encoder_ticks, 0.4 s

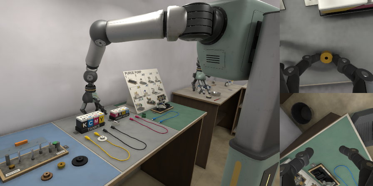R joints 107 56 -125 114 -67 0 -24, 462 -312 147, 1 0 -100, -98 18 -1, 50, tips 0 -35 145, 23 103 129, 0 33 147, -23 101 131. L joints 83 47 -118 63 -57 9 28, 575 456 19, 1 0 -100, -14 99 0, 20, tips 0 20 144, 23 -90 138, 0 -18 146, -23 -91 138. Torso joints 828. Base. Camera -362 702 427, 82 -51 -26, -51 -86 7
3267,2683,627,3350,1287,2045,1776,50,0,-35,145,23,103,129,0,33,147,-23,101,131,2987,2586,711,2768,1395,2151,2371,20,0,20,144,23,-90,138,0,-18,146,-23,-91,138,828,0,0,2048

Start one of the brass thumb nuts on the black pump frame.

3267,2684,627,3350,1287,2044,1776,50,0,-35,145,23,103,129,0,33,147,-23,103,129,3066,2634,732,2850,1312,2135,2381,5,0,14,143,23,-80,144,0,-10,144,-23,-80,144,828,0,0,2048
